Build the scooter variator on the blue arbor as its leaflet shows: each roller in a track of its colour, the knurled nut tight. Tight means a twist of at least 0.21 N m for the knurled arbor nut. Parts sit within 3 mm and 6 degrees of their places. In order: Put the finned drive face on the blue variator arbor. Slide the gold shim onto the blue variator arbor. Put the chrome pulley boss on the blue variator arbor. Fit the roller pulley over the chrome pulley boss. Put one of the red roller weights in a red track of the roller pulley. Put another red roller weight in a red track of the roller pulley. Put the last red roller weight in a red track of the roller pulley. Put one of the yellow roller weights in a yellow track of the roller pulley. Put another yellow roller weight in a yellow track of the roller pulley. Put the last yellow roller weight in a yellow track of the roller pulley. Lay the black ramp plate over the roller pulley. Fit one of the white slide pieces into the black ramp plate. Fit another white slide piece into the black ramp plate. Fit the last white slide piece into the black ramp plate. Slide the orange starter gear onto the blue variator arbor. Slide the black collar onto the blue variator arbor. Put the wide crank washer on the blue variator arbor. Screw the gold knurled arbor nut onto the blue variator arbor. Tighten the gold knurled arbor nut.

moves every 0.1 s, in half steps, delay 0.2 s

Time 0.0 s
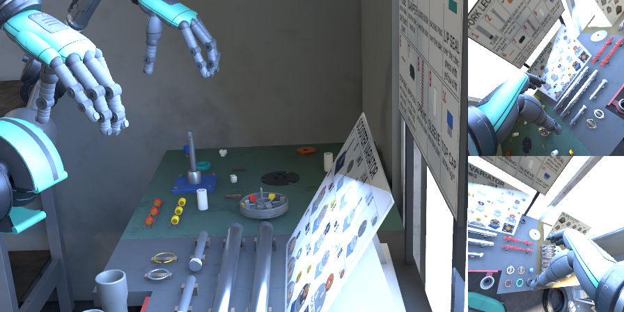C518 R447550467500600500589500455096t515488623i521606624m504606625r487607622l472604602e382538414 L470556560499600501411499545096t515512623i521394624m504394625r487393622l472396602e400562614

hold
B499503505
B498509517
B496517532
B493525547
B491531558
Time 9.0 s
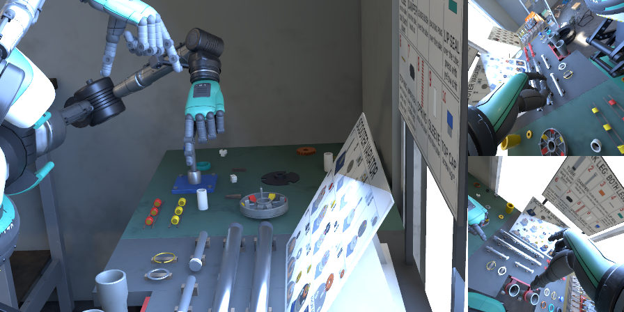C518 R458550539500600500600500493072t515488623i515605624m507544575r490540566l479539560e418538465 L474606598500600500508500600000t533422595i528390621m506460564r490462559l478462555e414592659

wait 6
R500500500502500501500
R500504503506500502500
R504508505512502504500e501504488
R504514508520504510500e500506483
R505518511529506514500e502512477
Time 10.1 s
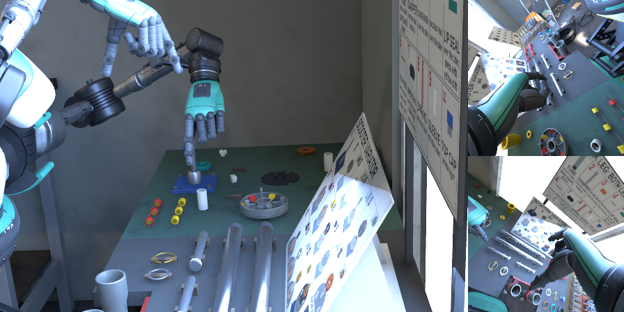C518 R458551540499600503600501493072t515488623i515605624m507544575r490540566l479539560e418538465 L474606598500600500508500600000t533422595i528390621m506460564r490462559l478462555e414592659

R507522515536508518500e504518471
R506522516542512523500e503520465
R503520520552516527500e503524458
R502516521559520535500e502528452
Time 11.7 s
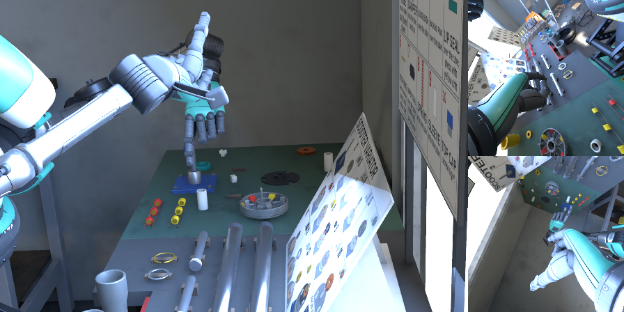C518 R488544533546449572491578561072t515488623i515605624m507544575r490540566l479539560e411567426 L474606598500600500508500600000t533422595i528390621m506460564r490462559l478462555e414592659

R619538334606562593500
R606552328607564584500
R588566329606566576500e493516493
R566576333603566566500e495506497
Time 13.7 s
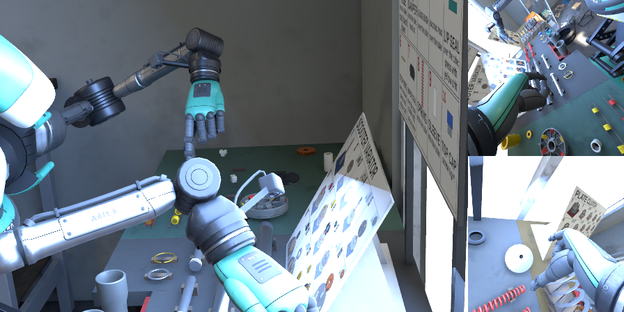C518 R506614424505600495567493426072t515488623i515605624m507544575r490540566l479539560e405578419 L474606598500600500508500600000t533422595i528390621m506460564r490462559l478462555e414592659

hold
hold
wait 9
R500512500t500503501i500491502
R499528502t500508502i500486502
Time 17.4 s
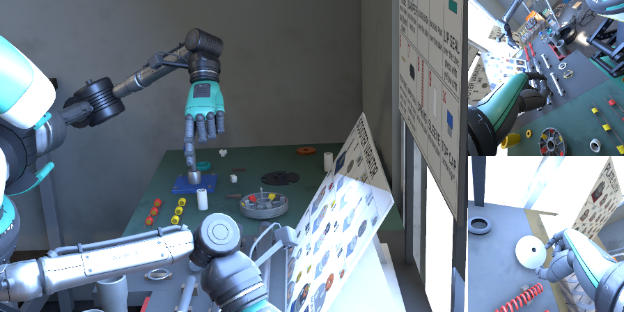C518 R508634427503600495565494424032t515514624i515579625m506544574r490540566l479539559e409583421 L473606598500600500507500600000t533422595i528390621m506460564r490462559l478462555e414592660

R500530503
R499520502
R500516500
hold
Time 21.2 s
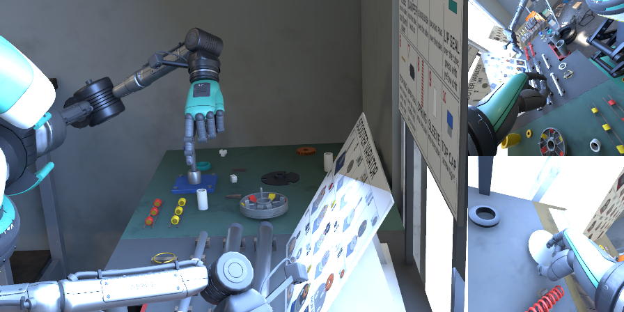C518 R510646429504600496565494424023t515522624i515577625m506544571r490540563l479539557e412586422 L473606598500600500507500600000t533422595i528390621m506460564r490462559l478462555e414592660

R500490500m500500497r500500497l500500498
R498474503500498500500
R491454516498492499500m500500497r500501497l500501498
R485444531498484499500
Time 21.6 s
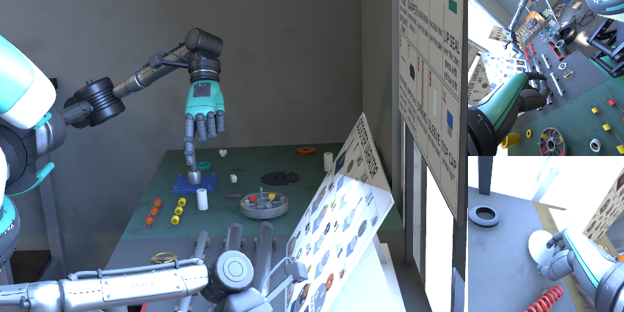C518 R510645429503600496565495424023t515522624i515576625m506544567r490540560l479540554e412586422 L474606598500600500507500600000t533422595i528390621m506460564r490462559l478462555e414592660

R476440547500476500500m500500497l500501498
R470440559500468500500m500501498r499501499e472484487
R468438565500466500500e469480488
R465438569500464500500
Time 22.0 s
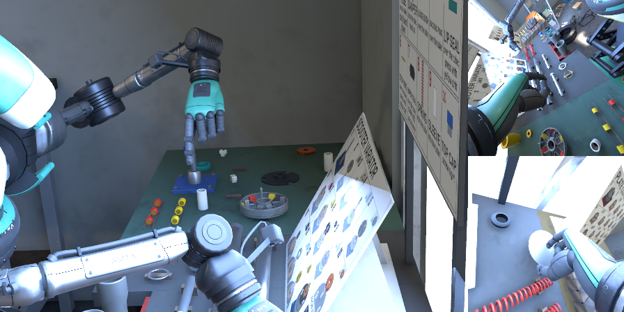C518 R506633437504600496575494434023t515522624i515576625m506544564r490541557l478541552e408584420 L473606598500600500507500600000t533422595i528390621m506460564r490462559l478462555e414592660

R465438569502464501500t501519495r500501499
R465440569502464501500
R465438573500462500500
R461442578500460500500
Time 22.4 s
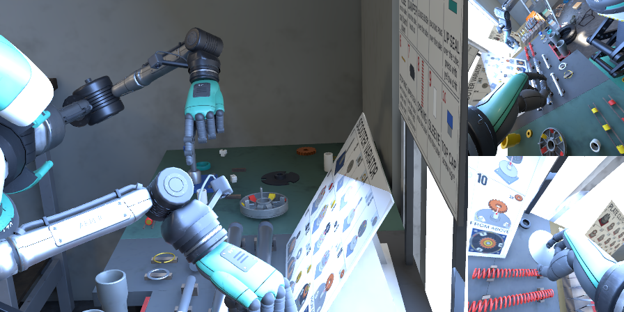C518 R499620452505600497590494456023t515522624i515576625m506545563r490542556l478541551e402581418 L473606598500600500507500600000t533422595i528390621m506460564r490462559l478462555e413591660

R458446583502460501500
R456456589502458501500e499484504
R455466593500458500500e501480506
R454476595500458500500
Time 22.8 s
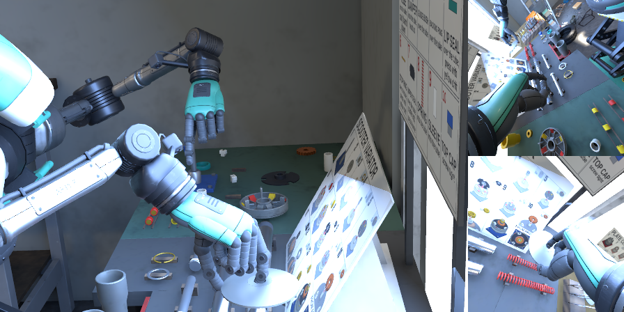C518 R490609469506600499599494485023t515522624i515576625m506545563r490542556l478541551e400579417 L473606598500600500507500600000t533422595i528390621m506460564r490462559l478462555e413591660

R454484595502460501500
R453490597502460501500
R452496598502460501500
R453498597502460501500e524482517
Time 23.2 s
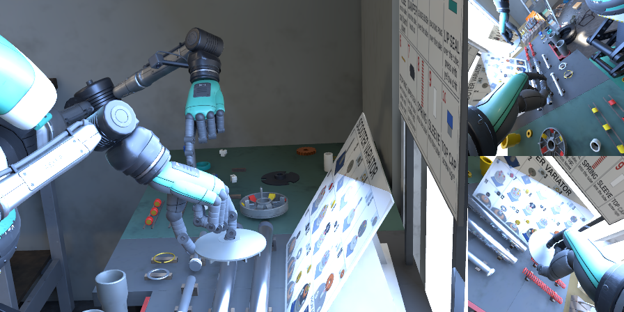C518 R480604489506600500599494515023t515522624i515576625m506545563r490542556l478541551e401575419 L474606598500600500507500600000t533422595i528390621m506460564r490462559l478462555e414592660

R453500597502460501500e526480519
R453498597502460501500e532482523
R453500597502462501500e537484527
R453500597501462498500e542484535
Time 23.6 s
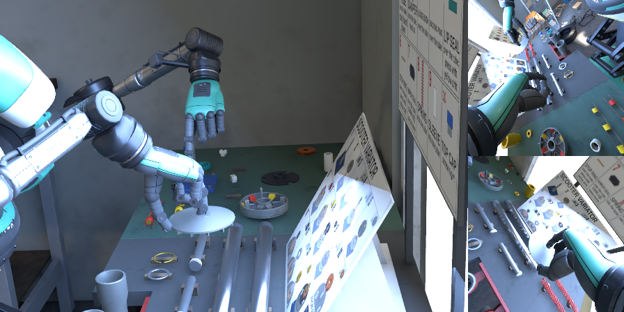C518 R469604510505600501590495544023t515522624i515576625m506545563r490542556l478541551e407572422 L474606598500600500507500600000t533422595i528390621m506460564r490462559l478462555e414592660

R452498598501460498500e545486537
R453498597502460501500e547486544
R453498597502462501500e547482551
R453500597502462501500e548486557
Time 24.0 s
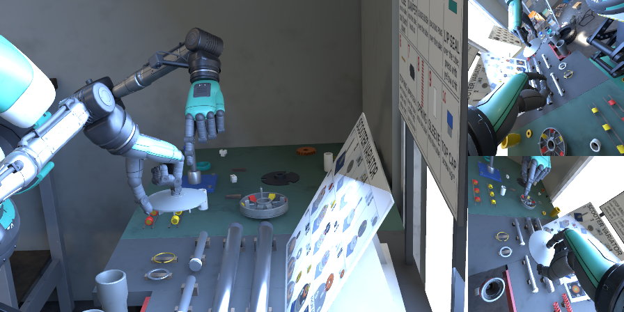C518 R459604532505600503573495569023t515522624i515576625m506545563r490542556l478541551e416568430 L474606598500600500507500600000t533422595i528390621m506460564r490462559l478462555e414592660

R455498593502462501500e546488560
R459500588502464501500e543492563
R462498576503468500500
R468498561503476500500
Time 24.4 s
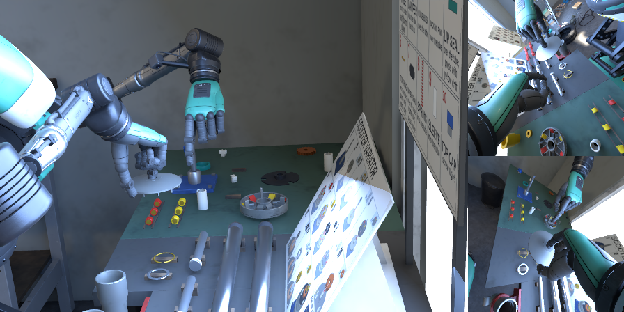C518 R449604552503600504550496586023t515523624i515576625m506545563r490542556l478541551e427564443 L474606598500600500507500600000t533422595i528390621m506460564r490462559l478462555e414592660

R481498540503484500500
R488498523502490501500
R495498511
R498498503501498498500
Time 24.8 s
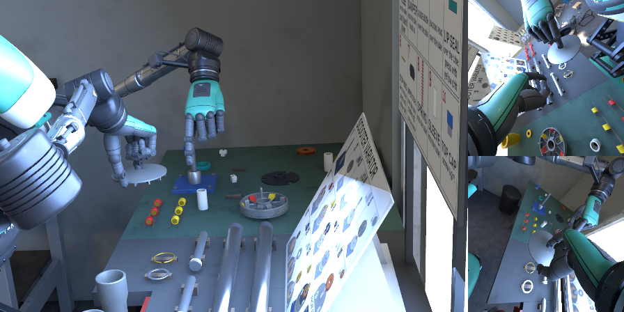C518 R443604564502600505535495593023t515523624i515576625m506545563r490542556l478541551e433564453 L473606598500600500507500600000t533422595i528390621m506460564r490462559l478462555e414592660

R500498500501500498500
hold
B500501500
B501505500
B502514500
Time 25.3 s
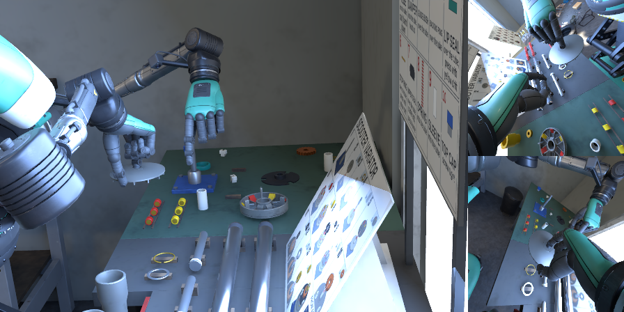C518 R442604565502600505534495594023t515523624i515576625m506545563r490542556l478541551e434564455 L473606598500600500507500600000t533422595i528390621m506460564r490462559l478462555e414592660

B504524501
B505534501
B506543500
B508550500
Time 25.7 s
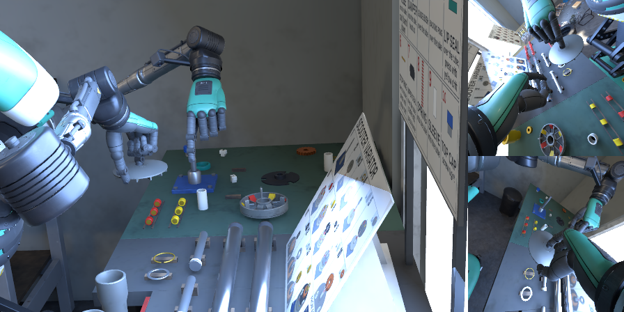C518 R444604570502600505534494594023t515522624i515576625m506545563r490542556l478541551e435564460 L475606603500600500507500600000t533422595i528390621m506460564r490462559l478462555e415592665

B509556501
B509561500
B510564500
B510566501
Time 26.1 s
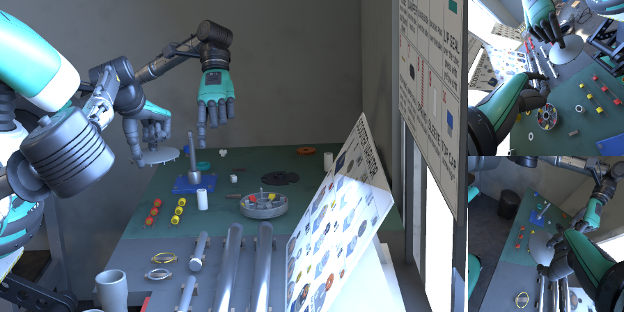C518 R448604591502600505534494594023t515522624i515576625m506545563r490542556l478541551e440564482 L479606625500600500507500600000t533422595i528390621m506460564r490462559l478462555e419592687

B510567501
B510565500
B510562500
B509557501
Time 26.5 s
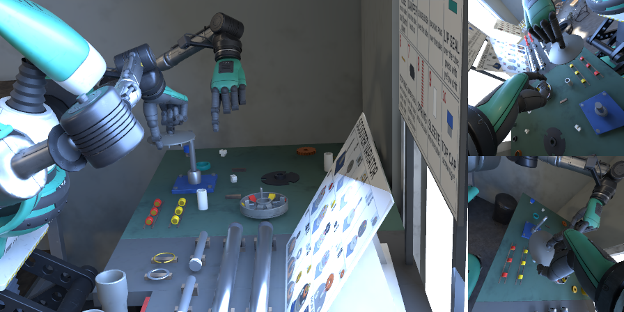C518 R455604620502600505534495594023t515522624i515576625m506545563r490542556l478541551e446564510 L486606653500600500506500600000t533422595i528390621m506460564r490462559l478462555e426592715

B508551501
B506544500
B505535500
B504526500
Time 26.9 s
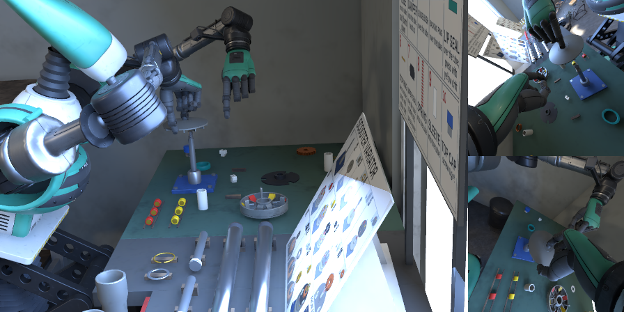C518 R461604645502600505534495594023t515523624i515576625m506545563r490542556l478541551e452564535 L491606679500600500506500600000t533422595i528390621m506460564r490462559l478462555e431592740

B503516500
hold
hold
hold
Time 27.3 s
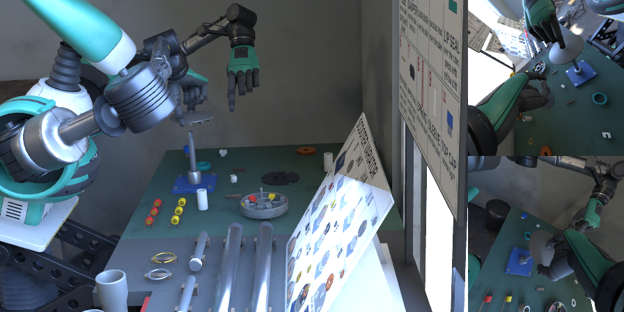C518 R463604657502600505534495594023t515523624i515576625m506545563r490542556l478541551e455564547 L494606691500600499506501600000t533422595i528390621m506460564r490462559l478462555e434592752

hold
hold
hold
hold
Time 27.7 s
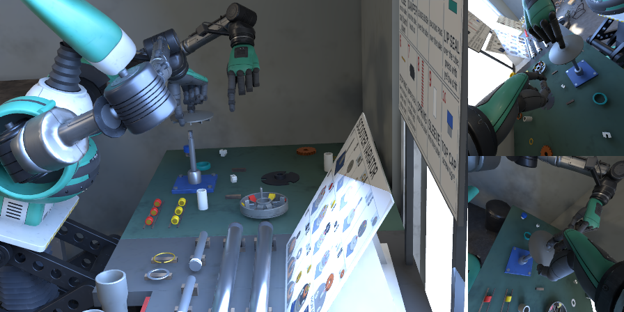C518 R463604657502600505534495594023t515522624i515576625m506545563r490542556l478541551e455564547 L494606690500600500506500600000t533422595i528390621m506460564r490462559l478462555e434592752

R500498497
R499498492
R499500484
R499502487
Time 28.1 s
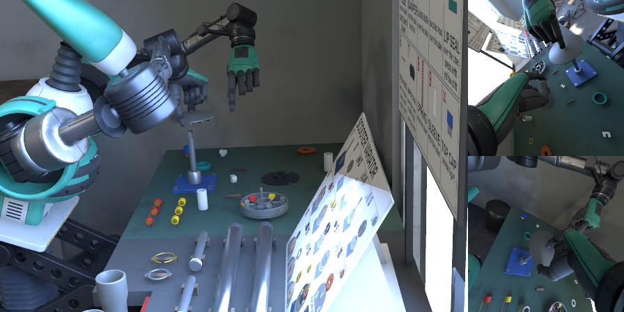C518 R463604657502600505534495594023t515522624i515576625m506545563r490542556l478541551e455564547 L494606690500600500506500600000t533422595i528390621m506460564r490462559l478462555e434592752

R499506494
hold
hold
hold
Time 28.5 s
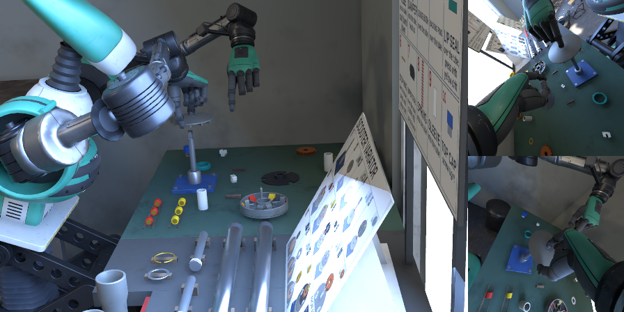C518 R463605654502600505534495594023t515522624i515576625m506545563r490542556l478541551e454565544 L494606690500600500506500600000t533422595i528390621m506460564r490462559l478462555e434592752

hold
hold
R495508504503500500500 L498500496504490508500
R491518506 L495500494508480516500
R490522503 L493498490513470524500
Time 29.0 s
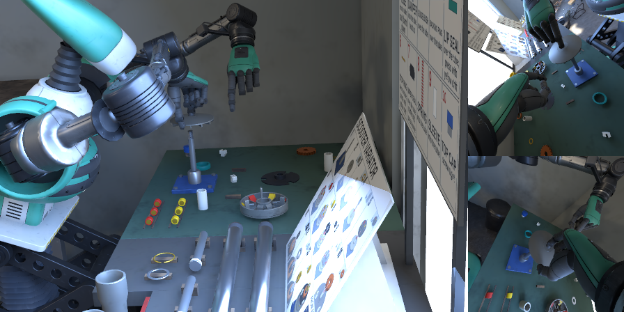C518 R463605655502600505534494594023t515522624i515576625m506545563r490542556l478541551e454565544 L494606690499600500505500600000t533422595i528390621m506460564r490462559l478462555e434592752

R493520503503500500500 L492498487518460530500
R496516502 L492500487520452537500
R497510500 L491502486521450540500
R500504500 L491500486522450541500
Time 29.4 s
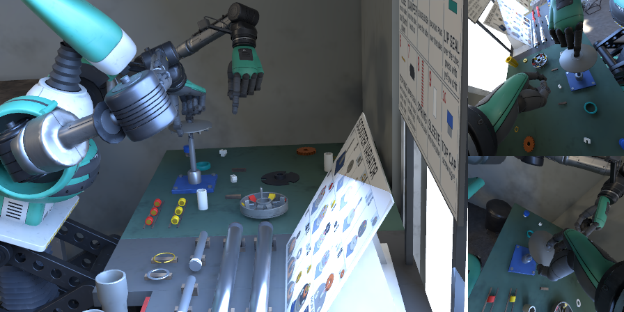C518 R461610656502600507534493594023t515522624i515576625m506545563r490542556l478541551e455567544 L492606688478597508481487597000t533422595i528390621m506460564r490462559l478462555e437591750

L489500487524448539500
L489502487524448539500
L489502487522448541500e515490489
L488504489522448541500e511490491
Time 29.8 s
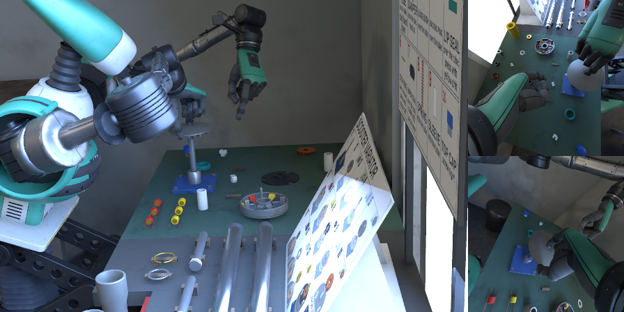C518 R461612656502600507534493594023t515522624i515576625m506545563r490542556l478541551e455568544 L488606686446584509454462580000t533422595i528390621m506460564r490462559l478462555e442590747

L487504491522448541500e511492491
L487502491522448541500
L487504491524448539500
L487504491524448539500
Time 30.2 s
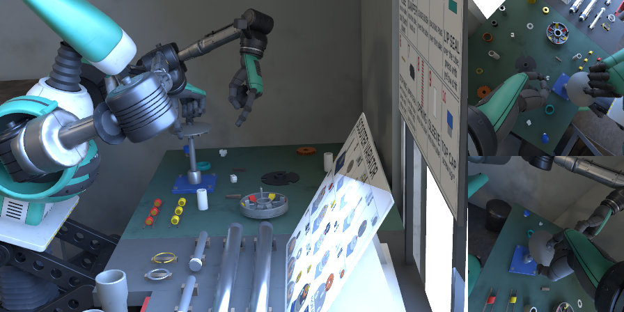C518 R461611656502600507534493594023t515522624i515576625m506545563r490542556l478541551e455567544 L485606683422562495444434550000t533422595i528390621m506460564r490462559l478462555e445589744

L486504492521448540500
R497498500 L485504494521448540500
L483502493522450541500
L480502490521452540500
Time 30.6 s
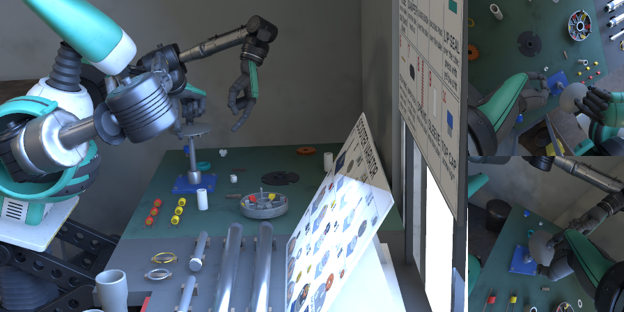C518 R461612656502600507534493594023t515522624i515576625m506545563r490542556l478541551e455568544 L481606680413539471455412516000t533422595i528390621m506460564r490462559l478462555e445589744

L475502487518456533500
L467498481514470522500
L461494475508484513500
L460492474503494507500
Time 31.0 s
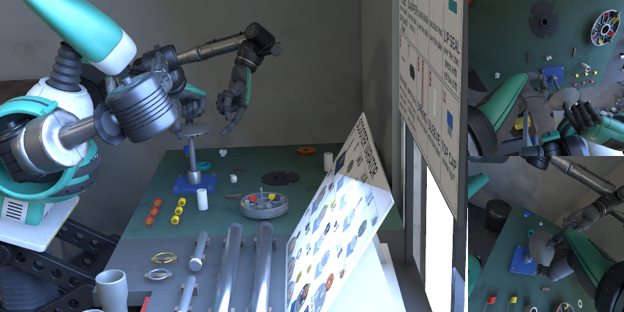C518 R461612656502600507534493594023t515522624i515576625m506545563r490542556l478541551e455568544 L477606676419523446479403491000t533422595i528390621m506460564r490462559l478462555e442590747

L464494474
L471496479e492490504
L479496485e491494506
L486496492e496498502
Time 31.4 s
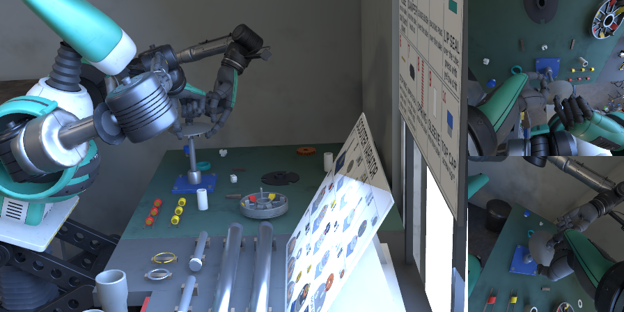C518 R461612656502600507534493594023t515522624i515576625m506545563r490542556l478541551e455568544 L469605671420521443483402488000t533422595i528390621m506460564r490462559l478462555e439590748

hold
hold
hold
hold
R498500499t501514497i501485498
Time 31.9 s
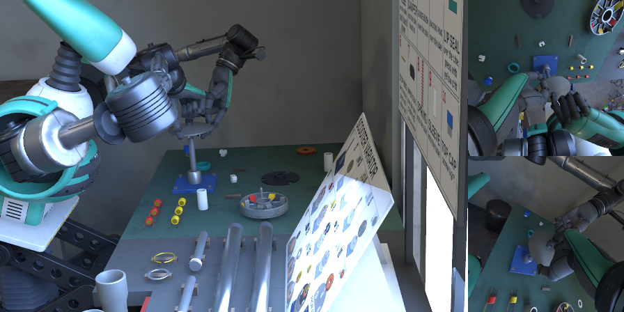C518 R461612656502600507534493594023t515522624i515576625m506545563r490542556l478541551e455568544 L466604669420521443483402488000t533422595i528390621m506460564r490462559l478462555e438589749

R500500497t500505499i500495499
Rt500499500i500501500
Rt500499500
Rt500499500i500501500
hold
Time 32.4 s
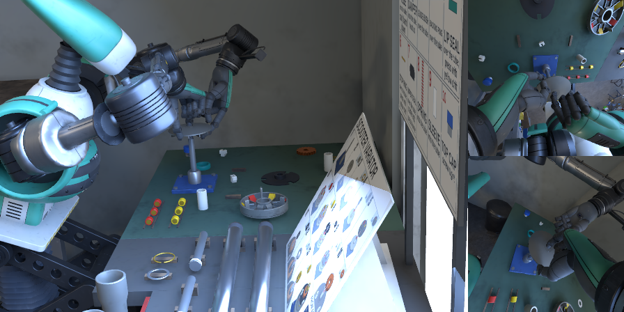C518 R461612655502600507534492594026t515521624i515578625m506545563r490542556l478541551e455568544 L466604669420521443483402488000t533422595i528390621m506460564r490462559l478462555e438589749

hold
hold
hold
R498500499 Li501501500
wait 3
R498486499i501500500 L500508500
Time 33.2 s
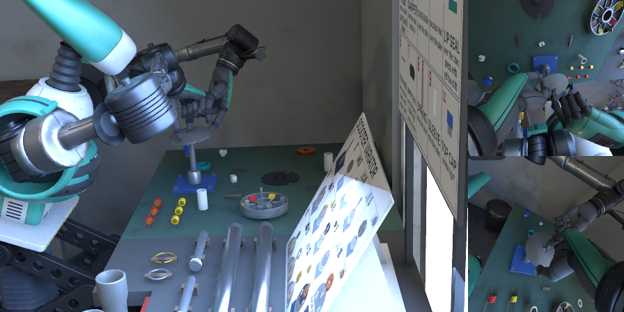C518 R461612655502600507534492594026t515521624i515579625m506545563r490542556l478541551e455568544 L466604669420520443483402488000t533422595i529390621m506460564r490462559l478462555e438589749

R498472499 L500518500i500501501
R500462500t500497500i500499500m500499504r500500503l500499501e492480501 L500524500
R499460502i499498500m500498507r500499504l500498505 L500528500
R497466500t500497500m500499507r500497505 L500530500i499501500
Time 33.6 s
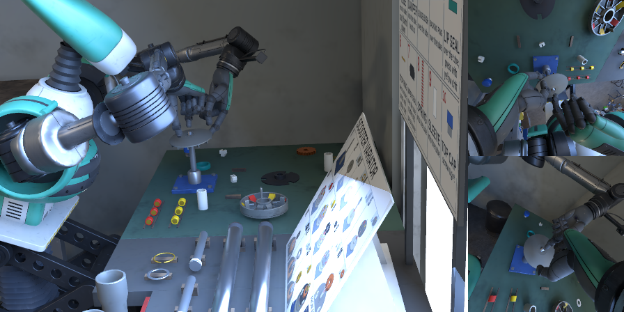C518 R461609655502600507534492594026t515521624i516579625m506545563r490542556l478541551e455567544 L467607669420520443484402488000t533422595i529390621m506460564r490462559l478462555e438589749

R500478500m500500506r500499505l500499503 L498530499
R500488500r500500504l501500502 L498532499
Rm500500503r500501503 L500532500
Rr500500502l501500502 L500532500
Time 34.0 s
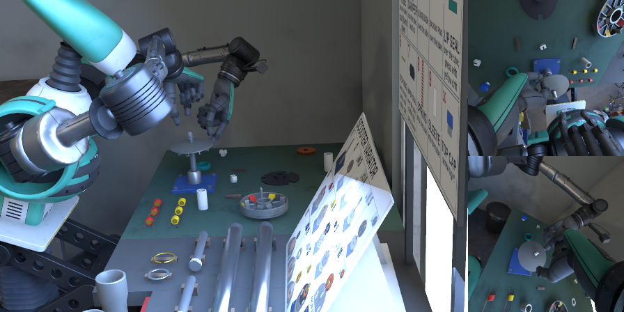C518 R461602655502600507534492594027t515517624i515577625m506543571r490540562l478539556e453564544 L467613669420520443484402488000t533422595i529391621m506460564r490462559l478462555e437591750

Rr500500502l500500502 L500532500
L498530499
Rl500500501 L498530499
L500528500i501500500
